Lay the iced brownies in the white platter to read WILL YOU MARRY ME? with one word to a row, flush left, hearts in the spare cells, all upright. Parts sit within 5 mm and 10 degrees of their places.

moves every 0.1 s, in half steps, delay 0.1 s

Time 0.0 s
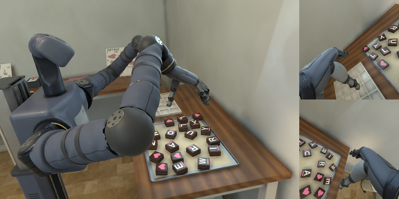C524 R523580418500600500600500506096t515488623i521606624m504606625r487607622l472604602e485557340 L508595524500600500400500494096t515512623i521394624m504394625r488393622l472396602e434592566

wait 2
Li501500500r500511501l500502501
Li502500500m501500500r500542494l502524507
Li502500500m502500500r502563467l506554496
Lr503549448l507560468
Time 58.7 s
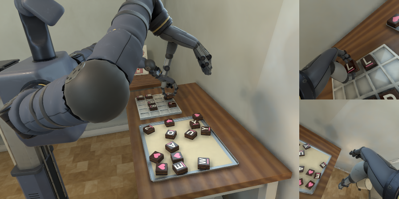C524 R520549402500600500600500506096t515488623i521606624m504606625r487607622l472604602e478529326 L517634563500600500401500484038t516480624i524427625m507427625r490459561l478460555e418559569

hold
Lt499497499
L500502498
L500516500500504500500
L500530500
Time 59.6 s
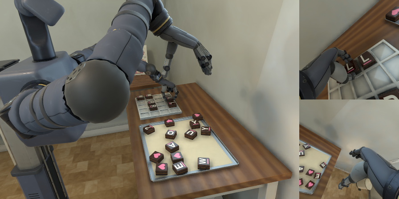C524 R520549401500600500600500506096t515488623i521606624m504606625r487607622l472604602e478529326 L517642563500600500401500486038t515480624i524427625m507427625r490459561l478460555e421559569

Lt500502500i500498500m500498500
Lt500503500i500496500m500496500
Lt500503500
Lr500500501l500500501
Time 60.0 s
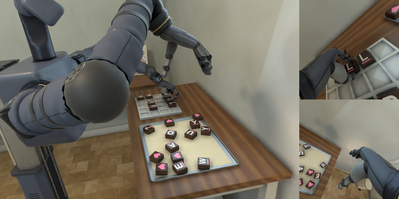C524 R520549401500600500600500506096t515488623i521606624m504606625r487607622l472604602e478529326 L516643563500600500401500486042t515482624i524425625m507425625r490459561l478460555e421560569

L500498500i500499500m500499500r500500502l500500502
L500488500
L500478498500502500500r500500502l500500502
L501470492500506500500t501501500r500500502
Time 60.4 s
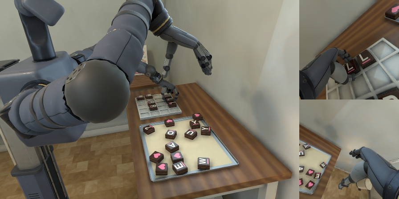C524 R520549401500600500600500506096t515488623i521606624m504606625r487607622l472604602e478529326 L517643563500600500401500486046t514484624i524423625m507422625r490459563l478460557e421560569

L505464481500512500500t501503500i500497500m500497500
L514466456500526500500r500500502l500501501
L524472429500544500500
L533484402500560500500r500501501
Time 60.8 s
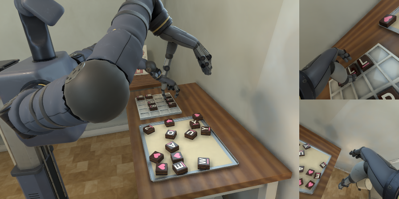C524 R520549402500600500600500506096t515488623i521606624m504606625r487607622l472604602e478529326 L518636558500600500400500497051t515486624i524420625m507420625r490459565l478460558e420559569

L538492385500570500500t500501501l501500501
L539498377500576500500
L539500377500578500500e592502473
L539502377498576500500e600504462
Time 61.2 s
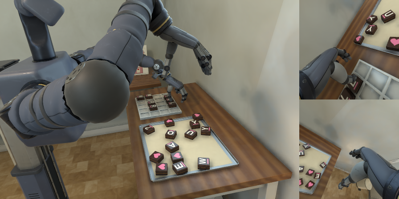C524 R520549401500600500600500506096t515488623i521606624m504606625r487607622l472604602e478529326 L526633534500600501411500546053t515487625i524420625m507419625r490460566l479461560e434558566

L539502377498576500500
L539506377500576500500
L536510382500572500500
L531512400498562500500e590524426
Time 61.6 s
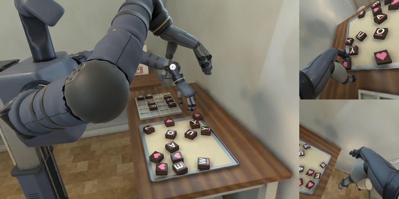C524 R520549401500600500600500506096t515488623i521606624m504606625r487607622l472604602e478530326 L535634507499600500451499587053t515487625i524420625m507419625r491460566l479461560e456561556

L526512421498550498500
L517508448500532498500
L507506473500518500500
L504502490
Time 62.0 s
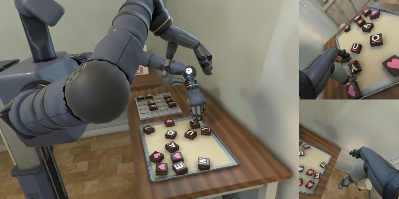C524 R521549401500600500600500506096t515488623i521606624m504606625r487607622l472604602e478530326 L541637489500600500487500599053t515487625i524420625m507419625r491460566l479461560e472566542

L500500498
hold
hold
L500512502
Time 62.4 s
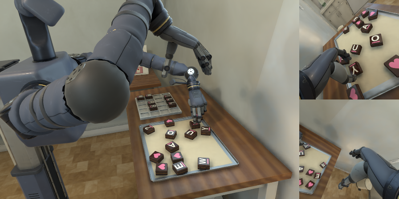C524 R520549402500600500600500506096t515488623i521606624m504606625r487607622l472604602e478530326 L542637487500600500490500600053t515487625i524420625m507419625r491460566l479461560e473567540

L502524502t500496500i500503501m499503501
L500530502i499502500m499502500l500500499
L500528500i500503500m500503500l500501500
L500520500t500495500i500505500m500505500
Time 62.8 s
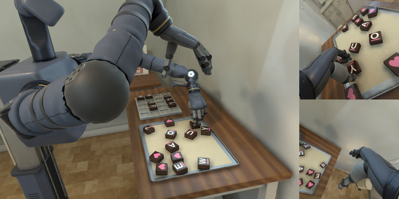C524 R520549401500600500600500506096t515488623i521606624m504606625r487607622l472604602e478530326 L542641488500600500490500600048t515485625i524422625m506421625r491460566l479461560e473569540

L500510500
L500504500t500495500i500505500m500505500
Lt500498500i500501500m500501500
Lt500495499m500501499r500499498l500499498
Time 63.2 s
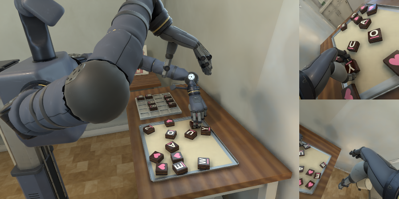C524 R520549401500600500600500506096t515488623i521606624m504606625r487607622l472604602e478530326 L542644488500600500490500600041t515482625i524426625m506426626r491460566l479461560e474571539

L500504500r500500497
Lt500494499i499503500m500503500l501500497
Lm500503500r499500497l500500498
hold
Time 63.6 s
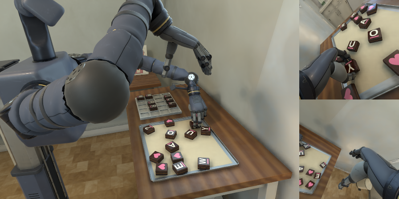C524 R520549401500600500600500506096t515488623i521606624m504606625r487607622l472604602e478530326 L542644488500600500490500600040t515480624i524426626m506426625r491460563l479461557e474571539

hold
L500488500r500499499l500499499
L498474500500502500500
L493460505500506498500e498472510
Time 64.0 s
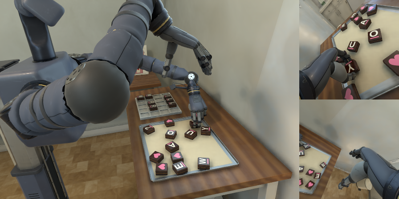C524 R521549401500600500600500506096t515488623i521606624m504606625r487607622l472604602e478530326 L542643488500600500490500600038t515480624i523427626m506427625r490459561l478460556e474571539

L486454512500512500500
L464456530500530500500
L443464549500550500500
L424478568500568500500
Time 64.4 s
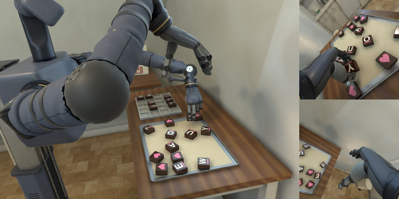C524 R520549401500600500600500506096t515488623i521606624m504606625r487607622l472604602e478530326 L536634492500600500508500600038t515479624i523427626m506427625r490459561l478460555e471566542

L409492580500582500500e471492530
L402500585500588502500e469490529
L400502585502588502500e469488529
L403506583502588502500e464490530
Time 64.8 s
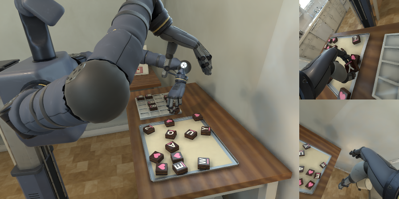C524 R520549401500600500600500506096t515488623i521606624m504606625r487607622l472604602e478530326 L516632509501600500563500577038t515479624i523427626m506427625r490459561l478460555e464564549

L407506582502584502500i500503499m500503499e456492533
L419508571502572502500e456494531
L436506556500558502500e463492524
L457506535500538502500
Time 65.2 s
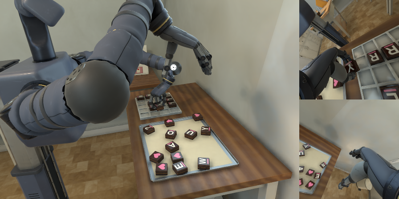C524 R520549402500600500600500506096t515488623i521606624m504606625r487607622l472604602e478530326 L497633526501600500595499530037t515479624i523428625m506427625r490459561l478460555e455561557

L477504518502522502500
L488504508
hold
hold
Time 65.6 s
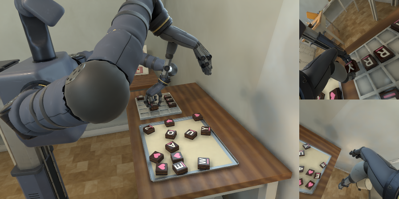C524 R520549401500600500600500506096t515488623i521606624m504606625r487607622l472604602e478530326 L492634529500600500599500516037t515479624i523428625m506427625r490459561l478460555e451561559

L500500500500500500500
L500502500
L500516500500502500500
L500532498
L500538498
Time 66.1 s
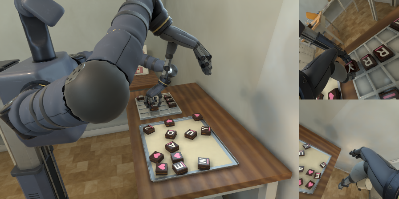C524 R520549401500600500600500506096t515488623i521606624m504606625r487607622l472604602e478530326 L492637529500600500599500515037t515479624i523428625m506428625r490459561l478460555e451562559

L500538500t500497500i500501500m500501500
L500526502t500499500
L500512500t500501500i500499500m500499500
Lt500502500i500498500m500498500
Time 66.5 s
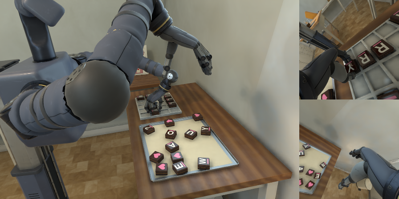C524 R521549401500600500600500506096t515488623i521606624m504606625r487607622l472604602e478530326 L492643529500600500599500515038t515480625i524427625m506427625r490459561l478460555e453565558

Lt500504500i500496500m500496500
Lt500504500i500496500m500496500
Lr500500501l500500501
L500498500r500500502l500501502
